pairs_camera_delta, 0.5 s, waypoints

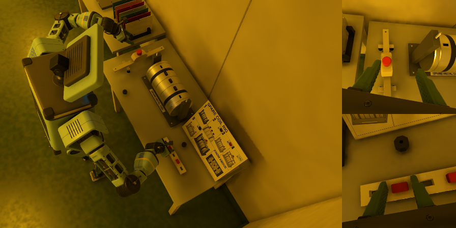R -5 215 1890, 48 7 87, 49 80 -34, 42. L -259 -480 1871, 53 17 83, 31 87 -38, 65. Base. Camera 1826, 9 -43 -90

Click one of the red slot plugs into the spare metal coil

R: position x=-1 y=+0 z=+1 grip=-42 | L: position x=+0 y=+0 z=+0 | base forward=+0 left=+0 turn_left=+0.0
